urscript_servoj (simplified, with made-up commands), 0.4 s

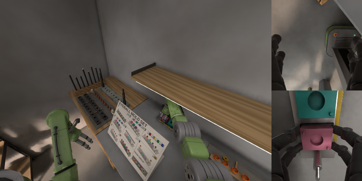R joints 2 49 18 22 145 108 5, 683 -218 36, 0 -1 -100, -75 66 -1, 53, tips 18 -35 146, 18 35 146, -18 34 146, -18 -35 146. L joints 33 -39 95 62 75 -164 132, 369 380 137, 0 0 -100, 0 -100 0, 126, tips 18 74 147, 18 -74 147, -18 -74 147, -18 74 147. Torso joints 735. Base. Camera 121 7 747, 80 6 -59, 7 -100 0
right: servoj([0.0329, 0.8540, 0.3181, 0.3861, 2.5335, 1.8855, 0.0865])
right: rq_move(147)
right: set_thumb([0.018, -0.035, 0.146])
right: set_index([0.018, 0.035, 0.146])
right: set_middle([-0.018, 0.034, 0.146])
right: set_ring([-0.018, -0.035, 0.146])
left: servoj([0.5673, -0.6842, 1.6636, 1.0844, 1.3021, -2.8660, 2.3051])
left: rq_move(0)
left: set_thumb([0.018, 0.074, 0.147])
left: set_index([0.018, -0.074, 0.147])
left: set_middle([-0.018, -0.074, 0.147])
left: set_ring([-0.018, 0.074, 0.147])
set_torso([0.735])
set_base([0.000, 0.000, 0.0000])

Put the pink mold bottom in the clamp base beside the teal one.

right: servoj([0.0334, 0.8586, 0.3129, 0.3846, 2.5369, 1.8827, 0.0882])
right: rq_move(127)
right: set_thumb([0.018, -0.039, 0.147])
right: set_index([0.018, 0.040, 0.147])
right: set_middle([-0.018, 0.040, 0.146])
right: set_ring([-0.018, -0.040, 0.146])
set_base([0.000, 0.000, -0.0001])
